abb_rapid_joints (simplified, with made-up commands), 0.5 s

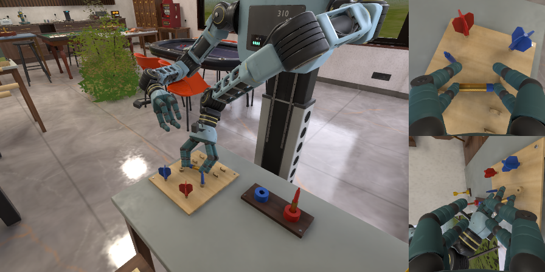R joints 10 41 -20 103 -79 57 -66, 478 -105 162, 25 90 -37, -10 -35 -93, 26, tips 19 -21 131, 19 21 131, -19 21 131, -19 -21 131. L joints 88 -4 -129 90 52 -72 -139, 481 0 44, 58 19 -79, 31 -95 0, 44, tips 19 31 131, 19 -30 131, -19 -34 131, -19 34 132. Torso joints 747. Base. Camera 828 403 487, -59 -61 -53, -71 70 -2
T_ROB_R: MoveAbsJ [10.5,41.0,-20.4,103.0,-78.7,57.0,-66.3], v10, fine, tool0;
T_ROB_R: g_MoveTo 26.0;
T_ROB_R: Set_thumb [18.5,-21.3,131.2];
T_ROB_R: Set_index [18.6,20.9,130.9];
T_ROB_R: Set_middle [-18.6,21.1,130.8];
T_ROB_R: Set_ring [-18.6,-20.7,131.2];
T_ROB_L: MoveAbsJ [88.5,-3.8,-129.0,89.9,51.6,-72.1,-138.6], v10, fine, tool0;
T_ROB_L: g_MoveTo 44.1;
T_ROB_L: Set_thumb [18.6,30.8,131.1];
T_ROB_L: Set_index [18.6,-29.6,131.2];
T_ROB_L: Set_middle [-18.6,-34.3,131.3];
T_ROB_L: Set_ring [-18.6,34.2,131.6];
Set_torso [747.0];
Set_base [0.0,0.0,0.0];

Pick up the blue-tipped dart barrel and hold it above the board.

T_ROB_R: MoveAbsJ [10.5,40.9,-20.4,102.9,-78.7,56.9,-66.4], v10, fine, tool0;
T_ROB_R: g_MoveTo 26.3;
T_ROB_R: Set_thumb [18.5,-21.4,131.3];
T_ROB_R: Set_index [18.6,20.8,130.9];
T_ROB_R: Set_middle [-18.6,21.6,131.5];
T_ROB_R: Set_ring [-18.6,-21.7,130.4];
T_ROB_L: MoveAbsJ [95.1,6.9,-117.2,97.1,62.7,-70.5,-139.3], v150, fine, tool0;
T_ROB_L: g_MoveTo 45.9;
T_ROB_L: Set_thumb [18.6,31.0,131.3];
T_ROB_L: Set_index [18.6,-30.9,131.4];
T_ROB_L: Set_middle [-18.6,-27.2,130.3];
T_ROB_L: Set_ring [-18.6,27.1,130.3];
Set_base [0.0,0.1,0.0];
